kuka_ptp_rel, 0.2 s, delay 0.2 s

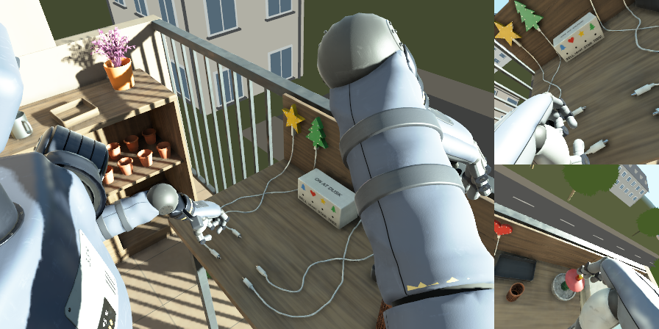R joints 104 15 -69 92 -112 105 -110, 538 -1 1300, 0 0 -100, 100 0 0, 96, tips 15 -12 123, 21 106 124, 4 106 125, -13 107 122, -28 104 102. L joints -41 13 28 131 16 -61 23, 280 413 845, 2 -5 -100, -85 -52 0, 9, tips 17 -29 106, 18 -62 107, 6 -43 74, -10 -40 66, -22 -39 59. Torso joints 778. Base. Camera 275 -327 1638, 12 79 -61, 98 -21 -7

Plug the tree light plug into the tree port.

R: PTP_REL {A1 0.00, A2 0.07, A3 0.03, A4 0.05, A5 0.02, A6 0.00, A7 -0.02}
L: PTP_REL {A1 0.01, A2 -0.78, A3 -0.67, A4 -1.28, A5 -1.21, A6 1.44, A7 0.31}
L: GRIP(8.9)
